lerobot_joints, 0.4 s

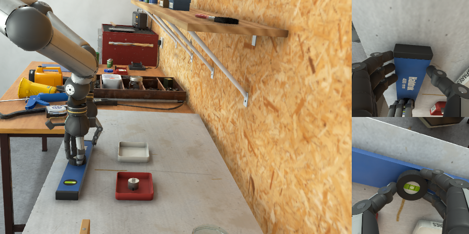R joints 57 54 -91 101 -64 -23 42, 423 -296 784, 1 0 -100, 2 100 0, 47, tips 0 -31 144, 23 24 145, 0 35 147, -23 27 146. L joints 67 -5 -107 56 -53 1 -49, 485 -134 773, -9 -27 -96, 94 -35 1, 54, tips 0 37 145, 23 -35 147, 0 -34 147, -23 -29 146. Torso joints 820. Base. Camera 147 -1470 1320, 45 84 -30, 89 -45 8
{"right_j1.pos": 57.5, "right_j2.pos": 54.4, "right_j3.pos": -91.5, "right_j4.pos": 100.8, "right_j5.pos": -64.3, "right_j6.pos": -23.5, "right_j7.pos": 42.1, "right_grip.pos": 38, "right_thumb_x.pos": 0.0, "right_thumb_y.pos": -30.7, "right_thumb_z.pos": 144.4, "right_index_x.pos": 23.0, "right_index_y.pos": 24.4, "right_index_z.pos": 145.4, "right_middle_x.pos": 0.0, "right_middle_y.pos": 34.5, "right_middle_z.pos": 146.6, "right_ring_x.pos": -23.0, "right_ring_y.pos": 27.1, "right_ring_z.pos": 145.8, "left_j1.pos": 67.2, "left_j2.pos": -5.3, "left_j3.pos": -107.0, "left_j4.pos": 55.9, "left_j5.pos": -53.5, "left_j6.pos": 1.2, "left_j7.pos": -49.4, "left_grip.pos": 43, "left_thumb_x.pos": 0.0, "left_thumb_y.pos": 37.3, "left_thumb_z.pos": 144.7, "left_index_x.pos": 23.0, "left_index_y.pos": -35.3, "left_index_z.pos": 146.5, "left_middle_x.pos": 0.0, "left_middle_y.pos": -34.4, "left_middle_z.pos": 146.6, "left_ring_x.pos": -23.0, "left_ring_y.pos": -29.3, "left_ring_z.pos": 146.0, "t1.pos": 820.3, "forward.pos": 0.0, "left.pos": 0.0, "turn_left.pos": 0.0}

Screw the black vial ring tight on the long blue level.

{"right_j1.pos": 53.3, "right_j2.pos": 54.4, "right_j3.pos": -85.8, "right_j4.pos": 100.4, "right_j5.pos": -66.3, "right_j6.pos": -24.8, "right_j7.pos": 87.2, "right_grip.pos": 26, "right_thumb_x.pos": 0.0, "right_thumb_y.pos": -8.6, "right_thumb_z.pos": 138.2, "right_index_x.pos": 23.0, "right_index_y.pos": 19.2, "right_index_z.pos": 144.2, "right_middle_x.pos": 0.0, "right_middle_y.pos": 14.6, "right_middle_z.pos": 142.6, "right_ring_x.pos": -23.0, "right_ring_y.pos": 17.1, "right_ring_z.pos": 143.0, "left_j1.pos": 67.0, "left_j2.pos": -5.8, "left_j3.pos": -107.2, "left_j4.pos": 54.9, "left_j5.pos": -53.8, "left_j6.pos": 1.8, "left_j7.pos": -49.5, "left_grip.pos": 31, "left_thumb_x.pos": 0.0, "left_thumb_y.pos": 31.7, "left_thumb_z.pos": 144.5, "left_index_x.pos": 23.0, "left_index_y.pos": -30.4, "left_index_z.pos": 146.1, "left_middle_x.pos": 0.0, "left_middle_y.pos": -30.3, "left_middle_z.pos": 146.2, "left_ring_x.pos": -23.0, "left_ring_y.pos": -28.7, "left_ring_z.pos": 146.0, "t1.pos": 819.0, "forward.pos": 0.1, "left.pos": -0.1, "turn_left.pos": 0.0}
